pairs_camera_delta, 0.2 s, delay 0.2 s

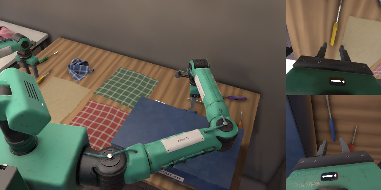R 246 35 1359, -2 77 64, 17 -62 76, 43. L -602 -114 1503, 1 72 70, 92 26 -28, 44. Base. Camera 1041, 1 -72 -69

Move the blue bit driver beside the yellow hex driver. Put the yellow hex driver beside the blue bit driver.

R: position x=+0 y=+25 z=+21 rotation rx=-0.1 ry=+0.3 rz=+0.4 grip=-3 | L: position x=+0 y=+26 z=+24 rotation rx=-0.1 ry=+0.0 rz=+0.4 grip=-3
